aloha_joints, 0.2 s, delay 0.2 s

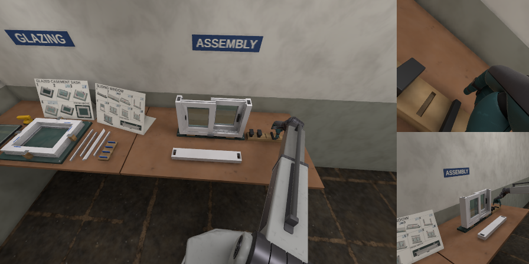R joints 25 79 232 21 -47 -35, 795 -284 64, 1 0 -100, 100 0 1, 50, tips 15 0 122, 16 94 121, 6 36 87, -8 31 78, -18 32 70. Torso joints 695. Base. Head 5 48. Camera 33 177 873, 67 6 -74, 9 -100 0
[0.442, 1.385, 0.232, 0.367, -0.817, -0.619, 0.54, 0.015, 0.000, 0.122, 0.016, 0.094, 0.121, 0.006, 0.036, 0.087, -0.008, 0.031, 0.078, -0.018, 0.032, 0.070, 0.695, 0.000, 0.000, 0.000, 0.085, 0.838]

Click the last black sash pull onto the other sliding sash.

[0.442, 1.361, 0.235, 0.376, -0.794, -0.631, 0.54, 0.015, 0.000, 0.123, 0.016, 0.094, 0.121, 0.006, 0.037, 0.087, -0.008, 0.031, 0.078, -0.017, 0.032, 0.070, 0.695, 0.000, 0.000, 0.000, 0.084, 0.837]
